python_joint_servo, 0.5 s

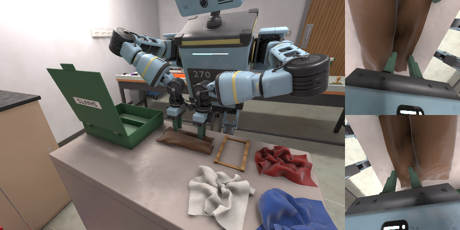R joints 131 18 -129 123 84 -54 13, 354 -85 22, 0 0 -100, 100 -1 0, 32. L joints 110 20 -106 117 76 -76 9, 361 41 20, 0 0 -100, -100 1 0, 32. Torso joints 415. Base. Camera 946 226 420, -78 -44 -44, -47 88 -5
right.servo_j([2.281, 0.311, -2.247, 2.151, 1.457, -0.944, 0.226])
right.gripper.move(0.032)
left.servo_j([1.921, 0.349, -1.856, 2.044, 1.334, -1.332, 0.160])
left.gripper.move(0.032)
torso.move(0.415)
base.move(0.000, 0.000, 0.000)

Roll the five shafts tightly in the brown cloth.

right.servo_j([2.269, 0.309, -2.253, 2.143, 1.444, -0.939, 0.227])
left.servo_j([1.910, 0.346, -1.863, 2.035, 1.322, -1.327, 0.152])
left.gripper.move(0.027)
